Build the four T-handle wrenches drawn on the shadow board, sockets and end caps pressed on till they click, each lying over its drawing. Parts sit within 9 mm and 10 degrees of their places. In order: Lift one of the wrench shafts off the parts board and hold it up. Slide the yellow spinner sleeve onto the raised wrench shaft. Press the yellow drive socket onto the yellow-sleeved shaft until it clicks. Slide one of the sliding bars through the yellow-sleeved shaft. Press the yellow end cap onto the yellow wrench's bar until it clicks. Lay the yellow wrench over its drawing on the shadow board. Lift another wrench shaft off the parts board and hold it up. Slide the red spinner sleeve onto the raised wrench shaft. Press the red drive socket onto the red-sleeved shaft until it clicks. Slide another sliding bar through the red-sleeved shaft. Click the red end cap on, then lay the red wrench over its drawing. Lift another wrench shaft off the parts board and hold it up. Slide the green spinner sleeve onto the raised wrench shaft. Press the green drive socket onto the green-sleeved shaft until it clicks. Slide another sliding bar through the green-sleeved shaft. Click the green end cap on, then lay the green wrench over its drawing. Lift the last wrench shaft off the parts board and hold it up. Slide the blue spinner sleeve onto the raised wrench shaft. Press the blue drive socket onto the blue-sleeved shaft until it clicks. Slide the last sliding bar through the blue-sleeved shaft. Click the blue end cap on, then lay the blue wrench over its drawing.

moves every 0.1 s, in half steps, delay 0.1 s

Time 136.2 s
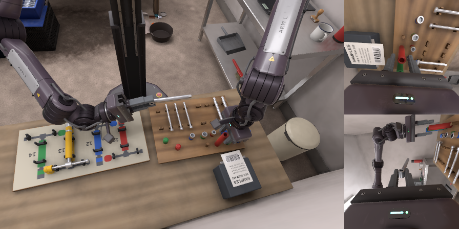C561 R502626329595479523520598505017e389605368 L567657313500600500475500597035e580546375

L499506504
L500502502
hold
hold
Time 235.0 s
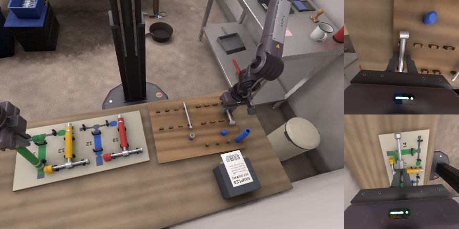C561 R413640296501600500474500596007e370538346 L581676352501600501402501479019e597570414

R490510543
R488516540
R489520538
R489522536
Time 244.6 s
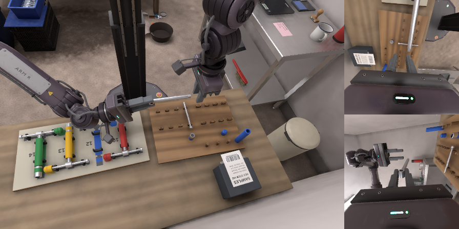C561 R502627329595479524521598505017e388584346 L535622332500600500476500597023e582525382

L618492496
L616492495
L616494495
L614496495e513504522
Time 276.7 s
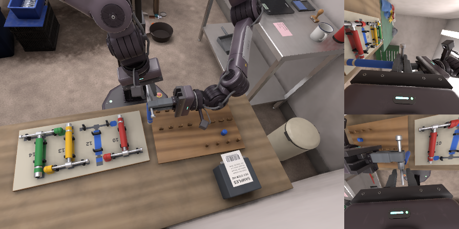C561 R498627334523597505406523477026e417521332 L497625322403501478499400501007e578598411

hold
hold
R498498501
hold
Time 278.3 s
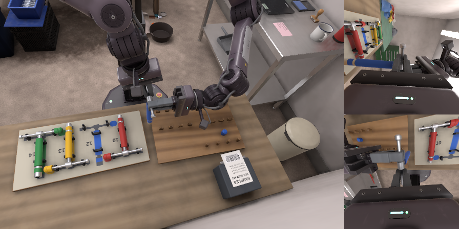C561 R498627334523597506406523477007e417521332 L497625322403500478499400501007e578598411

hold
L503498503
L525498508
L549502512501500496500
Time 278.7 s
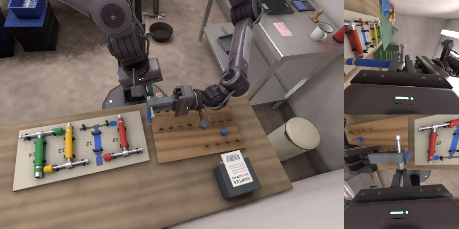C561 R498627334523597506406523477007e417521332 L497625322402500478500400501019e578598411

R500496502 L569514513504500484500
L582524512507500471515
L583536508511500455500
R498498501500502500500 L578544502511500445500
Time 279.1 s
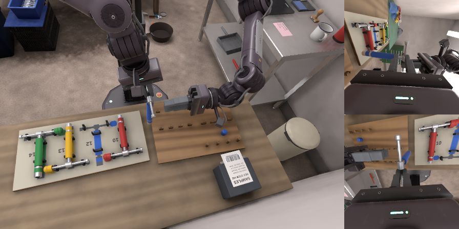C561 R498627334523597506406523477007e417521332 L512628324403513478488401497019e585591413

R498498501502512500500 L578546502512500443500
R498498500501526502500 L580546503514498444500
R499498498502542507500 L582546503514498442500
R503498497504556507500e521506499 L583544504514500442500
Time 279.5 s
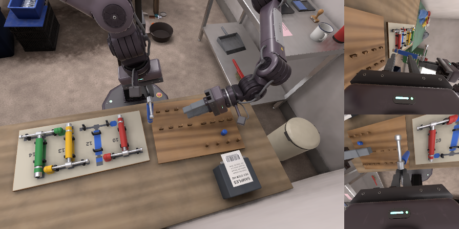C561 R498628334522597505403522487007e417521332 L531638324417553481449415488034e591581411

R503500495506564510500 L586542502514500442500
R503500497506566510500 L586542502512500441500e501470463
R500500498506568510500 L586540502512500443500e499464461
R501498496506568510500 L585538504514500444500e492472457
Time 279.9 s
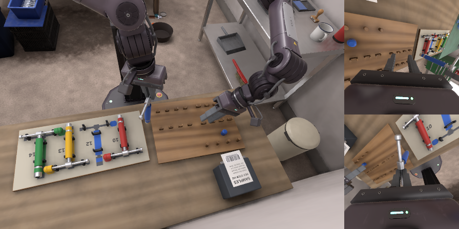C561 R499628333517599501405516527007e422524331 L548647325444582487421442481034e593574406

R501498496506568510500 L581534505513500446500
R500500498505566512500 L573532503512498449500
R500500498505564512500 L559528504508498459500e485490461
R502498500504560509500 L540526504505500470500e487490468
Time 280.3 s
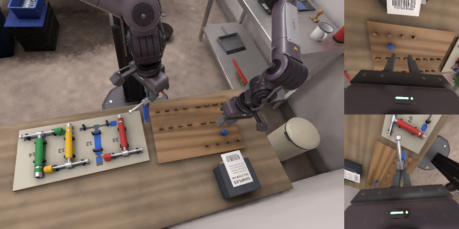C561 R500628332507600499435506576007e427527330 L569657325487599497404486476034e591570398

R500498502502550507500 L520526503504500484500e486500474
R500498502503538505500 L503526503501500494500
R498498500503528505500 L496514501
R498498501501518502500
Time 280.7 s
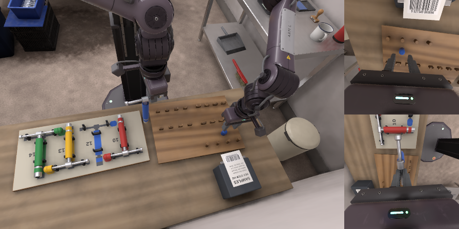C561 R501629332502600500465501594007e431531330 L575662325500600500403500476034e589569394

hold
L497498503
hold
hold
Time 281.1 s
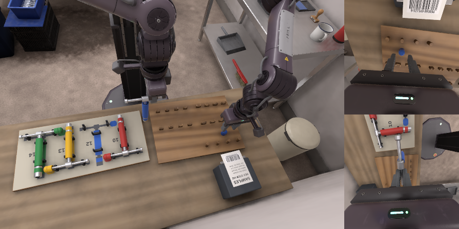C561 R501629331501600501476499597007e431531330 L575664325501600500403501476034e589569394

hold
L498516501
L496534501
L495538503
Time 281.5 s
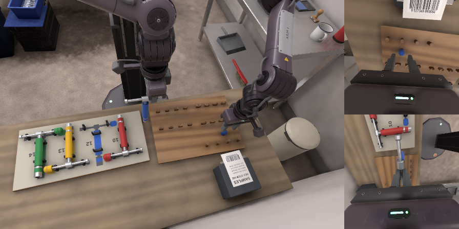C561 R501629331501600501476500597007e431531330 L575665325501600500403501476034e589570393

L498530501500500502500
L499522504
L497514503500500500466
L498508501
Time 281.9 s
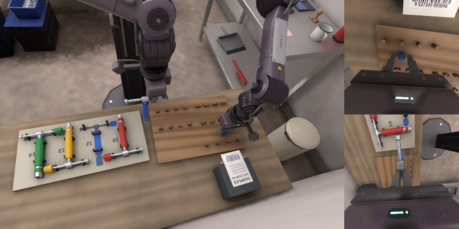C561 R501629331501600501476500597007e431531330 L575672325500600500403500476034e587573392

L498504501
hold
hold
hold
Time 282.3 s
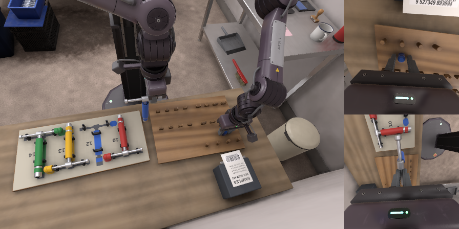C561 R501629331501600501476500597007e431531330 L575674325500600500403500476031e586574392

hold
L498498501
hold
hold
L495476503
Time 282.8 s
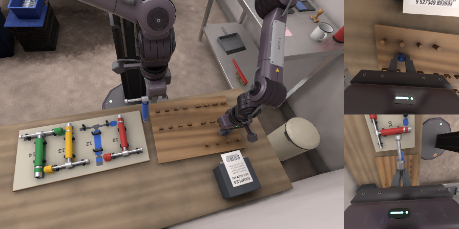C561 R501629331501600501476500597007e431531330 L575674325500600500403500476020e586574392

L491454504499500506500
L474446506495500519500
L452450511491500535500
L437452515489500547500
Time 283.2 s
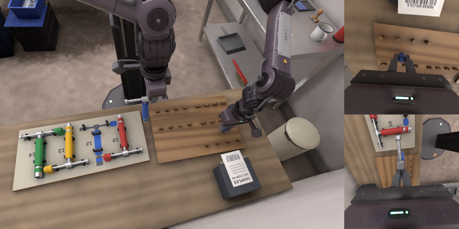C561 R501629331501600501476499597007e431531330 L571666326490599498403489476020e589572395

L428452515487500554500
L424450514486500558500
L422448514486500558500e513502540
L424446514486500558500e509504537
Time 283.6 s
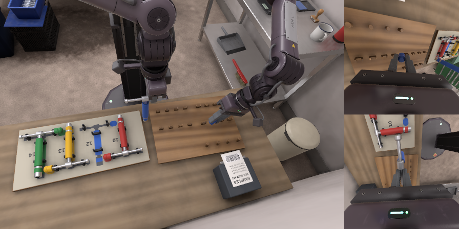C561 R501629331501600501476500597007e431531330 L556655329451587488416450479020e595571407

L426446515486500558500e506510534
L426446515486500558500
R498496501 L428442517486500558500
L432442518486500558500
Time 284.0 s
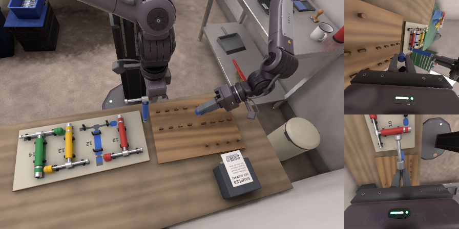C561 R501629331501600501476500597007e431531330 L540643332419556481446417486020e597573415

L432442516486500558500
L437444515487500554500
L441450514488500549500
L446462510491500537500
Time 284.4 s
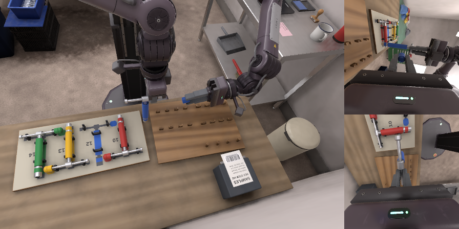C561 R501629331501600501476500597007e431531330 L526631335404516477485401496020e595579422

L450474504494498525500
L459486498
L470496497499500504500
L482498500
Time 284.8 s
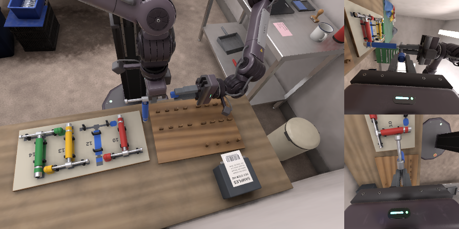C561 R501629331501600501476500597007e431531330 L517626335403499476501400500020e591586424

hold
hold
hold
L490500500500500498500
L483500496501498496500
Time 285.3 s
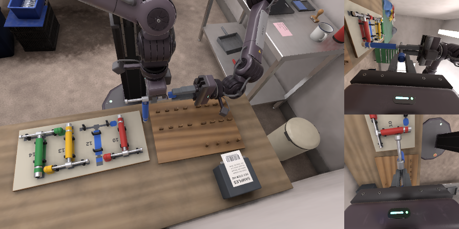C561 R501629331501600501476500597007e431531330 L516626335403499476501400500020e590587423

L479498495
L478498497
L478498497
L474498496
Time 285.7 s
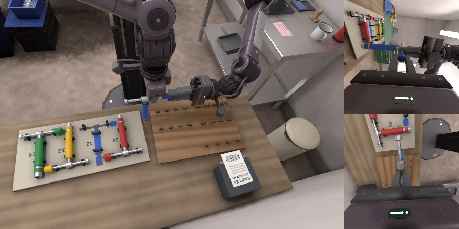C561 R501629331501600501476499597007e431531330 L512627334403501475500400499020e589588422

L476498496
R500496502500500500500 L476498498
L476498498
L478498499
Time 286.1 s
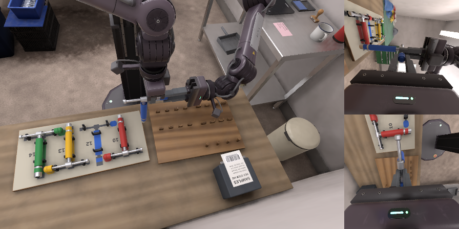C561 R500629331499600500476499597007e431531330 L508627333403501475499400499020e588590422

hold
L485496503
L495496505
L506496508
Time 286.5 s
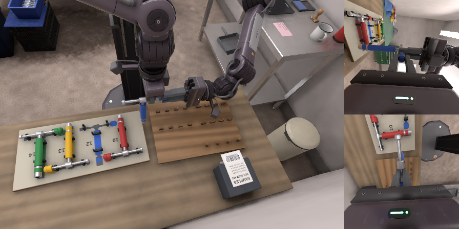C561 R499629331498600500476499597007e432531330 L508627332403501475499400499020e588590421

L511498507
L511498507
L507500506
hold
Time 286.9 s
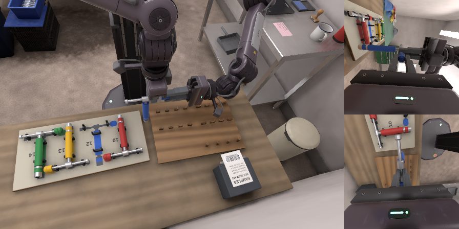C561 R501629331500600501476499597007e432531330 L510627333403501475499400499020e589589422

L503500503
hold
L498498501
hold
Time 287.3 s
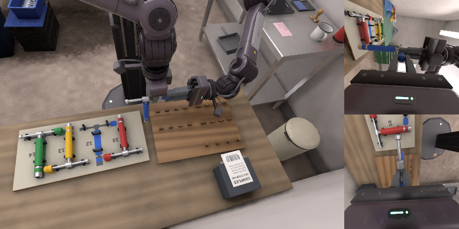C561 R501629331501600501476499597007e432532330 L510627333403501475500400499020e589589422

R494496501
hold
L498498501
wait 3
L499498504500500500511
hold
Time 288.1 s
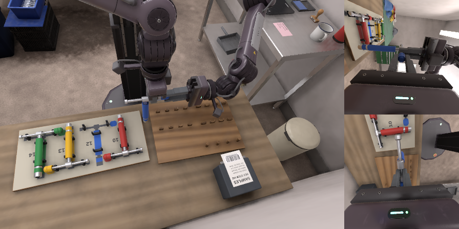C561 R501629331500600501476499597007e432531330 L510626333403501475500400499020e588589422

hold
hold
hold
hold
hold
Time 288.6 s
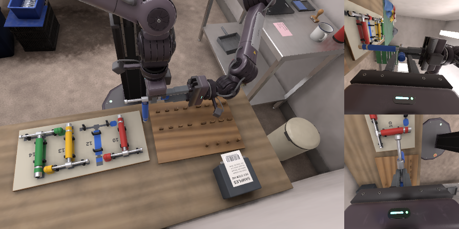C561 R501629331500600501476499597007e432531330 L510626333403501475500400499031e589589422

L513498505
L540498512
L567494520498500500500
L586484525
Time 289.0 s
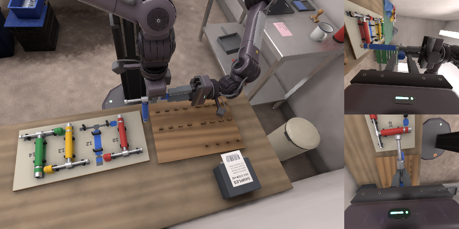C561 R501629331500600501476499597007e432531330 L514626334403501475500400499031e590588423

R487498493 L585476523
R470498478 L571474521
R447500456 L550478514
R427502435 L531482510
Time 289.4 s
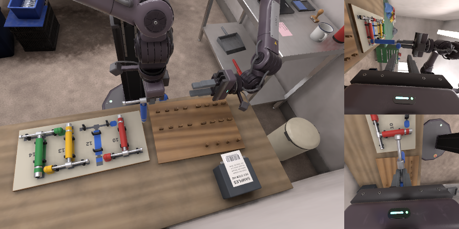C561 R499629329500600501476499597007e429531330 L533622339403500475500400500031e595579428

R416504424500498500500 L513490505
R412502421e442492502 L503496505
R416502424e450492504
R419500427e458496504
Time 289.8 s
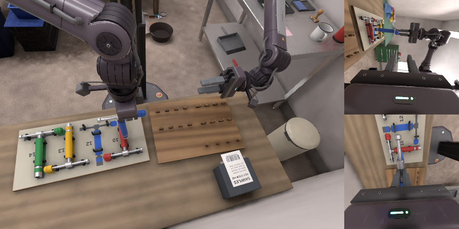C561 R484630315501600501475499597007e415531329 L537620340403500475499400500031e596577429

R429502437498498500500e466500504
R439502446e479502503
R456498460
R471496476
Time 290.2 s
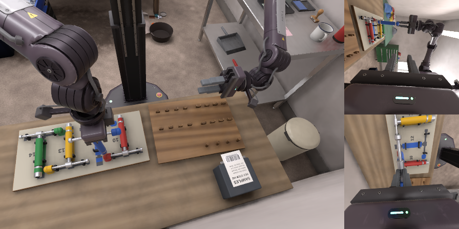C561 R466631298501600501474500596007e406530331 L537620340403500476500400500031e596577429

R484498490
hold
R498496501
hold
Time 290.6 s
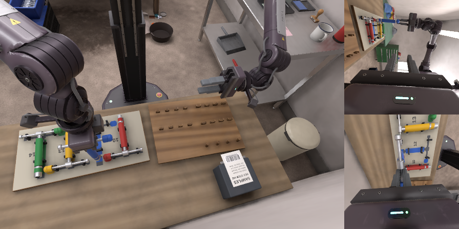C561 R462631294501600500474500597007e404530331 L537620340403500476500400500031e596577429

hold
hold
R497514505
R495528511500498500500
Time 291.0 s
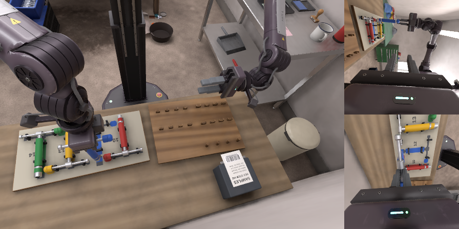C561 R462631294501600500474500597007e404530331 L537620340403500476500400500031e596577429

R493532519
R492528525
R490518533
R489506538
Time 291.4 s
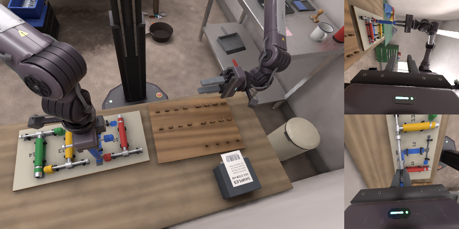C561 R462638297501600500473500596007e403534330 L538620340403500476500400500031e596577429

R488500542
R486500542
R486502540e491494504
R486502540e491496504
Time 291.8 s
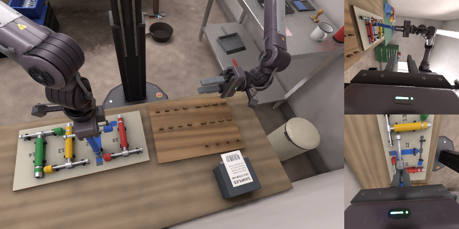C561 R459640306501600500473500596007e398534332 L537620340403500476500400500031e596577429

R488506540
R489512538
R489516538
R487518538
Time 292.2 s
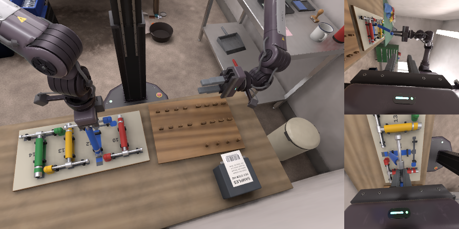C561 R457642314501600500473500596007e394534333 L537620340403500476500400500031e596577429

R488522532
R491526529
R492532523 L498498501
R494536515e499536498
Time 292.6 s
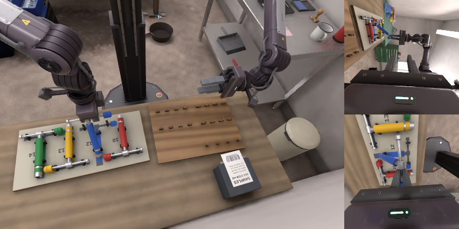C561 R455647321501600500473500596007e392538333 L537620340403500476500400500031e596577429

R496538509e503536497
R495538505e507530496
R497538505e511524497
R498538508
